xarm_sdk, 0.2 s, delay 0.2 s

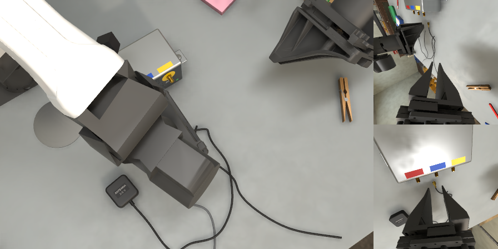R 260 -148 38, -8 32 -95, 1 95 32, 28. L 298 27 105, 17 -75 -63, 17 66 -73, 14. Camera 459 -214 647, -26 14 -96, 54 84 -2
right.set_servo_cartesian([259.6, -148.4, 37.7, 161.6, -4.7, -179.2])
right.set_gripper_position(317)
left.set_servo_cartesian([297.6, 27.4, 105.3, -130.8, 14.1, -179.0])
left.set_gripper_position(159)

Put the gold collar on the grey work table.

right.set_servo_cartesian([277.6, -189.6, 102.3, 154.1, 0.1, -181.2])
left.set_servo_cartesian([297.4, 27.4, 105.2, -130.8, 14.1, -179.0])
